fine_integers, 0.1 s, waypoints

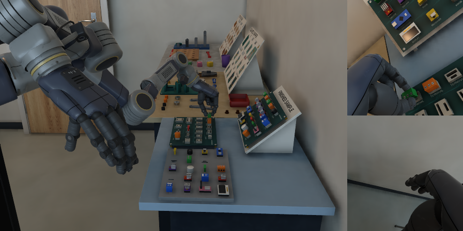R 369 -291 1098, 0 0 -100, 94 -34 0, 96, tips 15 -12 123, 21 106 124, 4 106 125, -13 107 122, -28 104 102. L 531 519 842, 6 2 -100, -100 -6 -6, 2, tips 15 -34 125, 16 -58 125, 6 -45 63, -10 -43 56, -22 -42 50. Base. Camera 546 -759 1355, -11 92 -38, 99 11 -3
36948,-29084,109844,25735,18014,-41,9600,1496,-1204,12306,2111,10565,12424,395,10633,12532,-1254,10668,12163,-2814,10436,10223,53118,51931,84190,-22427,21174,-398,248,1541,-3402,12461,1610,-5779,12530,626,-4520,6296,-991,-4315,5579,-2180,-4192,5040,0,0,0

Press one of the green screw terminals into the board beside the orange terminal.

36968,-29048,109847,25736,18016,-41,9600,1492,-1200,12307,2112,10562,12425,393,10631,12533,-1256,10666,12164,-2816,10434,10224,53130,51943,83785,-22385,21271,-402,0,1701,-4716,12082,1805,-4541,12070,622,-4532,6305,-1021,-4253,5604,-2127,-4151,5070,-33,-19,0
